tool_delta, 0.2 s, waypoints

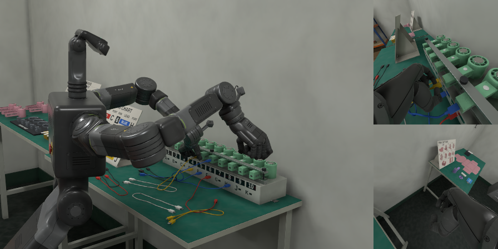R 208 452 1383, 5 96 29, 86 10 -49, 11, tips 17 29 106, 17 66 108, 6 43 74, -10 40 65, -21 39 60. L 54 674 2037, 36 89 29, 54 6 -84, 2, tips 19 -34 106, 19 -57 108, 7 -45 62, -11 -43 56, -22 -42 51. Base. Camera 776, 0 25 97, 100 -1 0

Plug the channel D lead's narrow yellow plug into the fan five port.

R500500500t500500499i500500500m500500500r500500500l500500500 L498500499500500500498t501495498i500505498m500500500r500500500l500500500 B500500500
